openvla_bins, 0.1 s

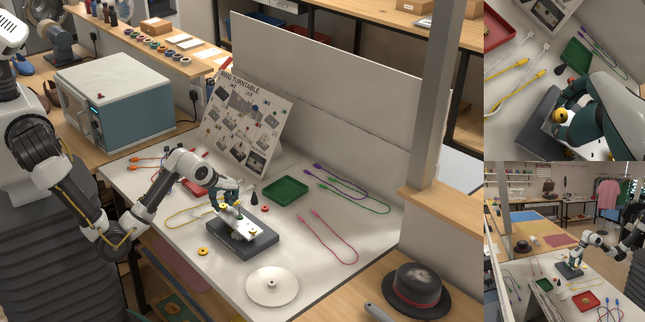R -59 136 1625, 5 84 54, 72 -40 56, 29, tips 14 24 125, 24 68 125, 6 69 125, -10 41 63, -22 40 57. Camera 1955, -5 -83 -55

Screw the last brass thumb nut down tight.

128 128 128 126 94 106 78 128 128 128 128 128 128 128 128 128 128 128 128 128 128 128
